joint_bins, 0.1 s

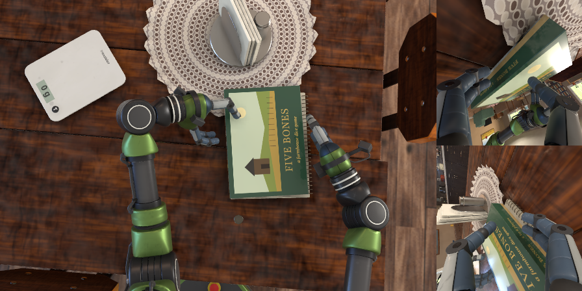R joints -36 46 32 104 -43 57, 656 357 78, 33 72 -61, 7 -66 -74, 42, tips 0 -31 146, 12 29 146, -12 29 146. L joints 56 16 90 70 -86 139, 492 503 64, 37 -53 -76, 91 3 41, 63, tips 0 41 145, 12 -39 146, -12 -39 146. Torso joints 529. Camera 362 384 1056, 9 9 -99, 76 -65 1

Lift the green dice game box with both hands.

126 127 129 129 129 128 87 128 128 128 128 128 128 128 128 128 126 128 128 127 130 129 128 128 128 128 128 128 128 128 128 128 128
